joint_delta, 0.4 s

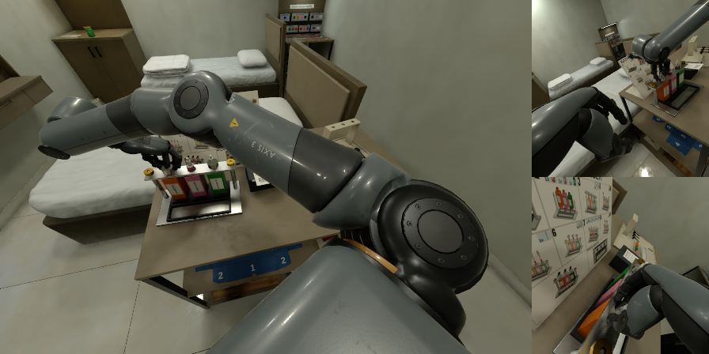R joints 106 11 -109 48 114 -108 161, 633 -49 164, 1 -1 -100, -38 -93 0, 23, tips 21 27 123, 25 64 123, 6 71 124, -14 42 56. L joints 62 74 -33 69 121 -86 -28, 619 356 303, -16 -30 -94, -68 72 -11, 12, tips 17 -26 124, 25 -67 125, 6 -44 75, -13 -40 66. Torso joints 611. Base. Head -38 48. Camera 115 -49 564, 53 -41 -74, -61 -79 0

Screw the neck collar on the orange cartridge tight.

R503503502510505499506507t500494500i500505500m500505500r500500501 L497503501505502502501500t501500500i500501500m500500500r500500500 B500500500
